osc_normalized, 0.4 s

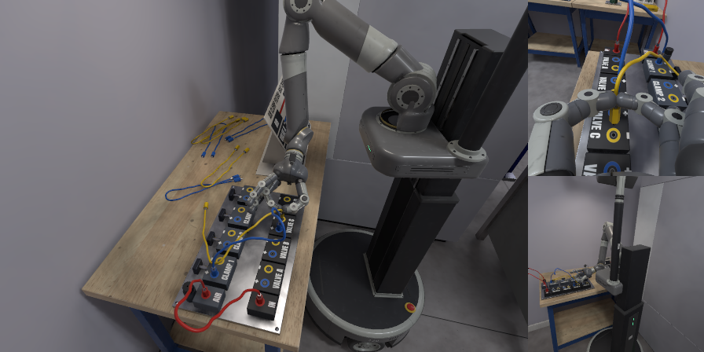R 424 222 118, 20 91 -36, 98 -19 5, 0, tips 0 -11 159, 30 95 176, 0 9 161, -30 94 177. Base. Camera 430 793 747, 6 -76 -65, -100 -6 -2

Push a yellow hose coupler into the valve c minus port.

[0.000, -0.016, -0.034, 0.000, 0.000, 0.000, 1.00, 0.000, 0.000, 0.000, 0.000, 0.000, 0.000, 0.000, 0.000, 0.000, 0.000, 0.000, 0.000, 0.000, 0.000, 0.000]
